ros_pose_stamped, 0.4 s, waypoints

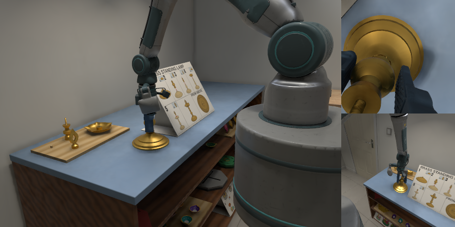R 545 31 73, 0 0 -100, -67 74 0, 56. Base. Camera -176 711 439, 64 -71 -30, -75 -66 -3
pose: {position: {x: 0.5454, y: 0.0307, z: 0.0734}, orientation: {x: -0.359, y: 0.933, z: -0.002, w: 0.002}}
gripper: {position: 0.0556}
base: {forward: 0.0000, left: 0.0000, turn_left: 0.000}

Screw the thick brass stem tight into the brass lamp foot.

pose: {position: {x: 0.5370, y: 0.0073, z: 0.0732}, orientation: {x: -0.741, y: 0.672, z: -0.001, w: -0.001}}
base: {forward: 0.0000, left: 0.0001, turn_left: 0.000}
